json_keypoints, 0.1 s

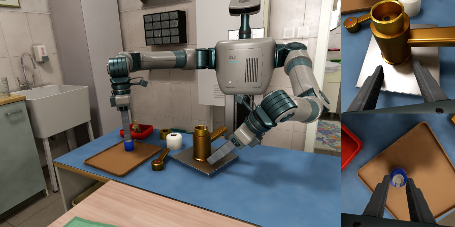R 701 -398 67, 0 0 -100, 86 50 0, 32. L 730 -54 32, -17 -66 -73, -97 25 0, 57. Base. Camera 1423 53 400, -90 -33 -30, -33 94 -6
{"right": {"points": [700.4, -397.7, 187.0, 678.3, -410.6, 66.9, 723.0, -384.5, 67.0]}, "left": {"points": [750.7, 26.1, 119.3, 692.4, -43.7, 32.0, 767.3, -63.4, 32.0]}, "base": [0.0, 0.0, 0.000]}

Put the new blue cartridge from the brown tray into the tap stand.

{"right": {"points": [701.5, -398.0, 182.6, 679.3, -410.9, 62.6, 724.1, -385.0, 62.7]}, "left": {"points": [750.4, 23.5, 104.5, 692.7, -45.1, 15.8, 767.7, -64.7, 16.1]}, "base": [-0.1, 0.0, 0.000]}
